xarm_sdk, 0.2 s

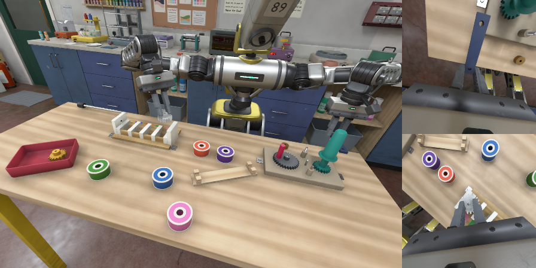R 358 -294 125, 31 30 -90, 69 -72 -1, 18. L 299 301 77, 0 0 -100, -14 -99 0, 21. Base. Camera 890 -120 411, -83 -7 -56, -12 99 5
right.set_servo_cartesian([357.6, -293.8, 124.5, -179.7, -25.6, 43.7])
right.set_gripper_position(140)
left.set_servo_cartesian([299.1, 301.2, 77.0, -179.9, -0.1, -8.1])
left.set_gripper_position(159)
base.move(0.0, 0.0, 0.0)

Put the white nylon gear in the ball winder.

right.set_servo_cartesian([365.8, -239.5, 125.5, -180.0, -26.0, 47.8])
right.set_gripper_position(1)
left.set_servo_cartesian([299.0, 301.1, 77.0, -180.0, -0.1, -8.1])
left.set_gripper_position(2)
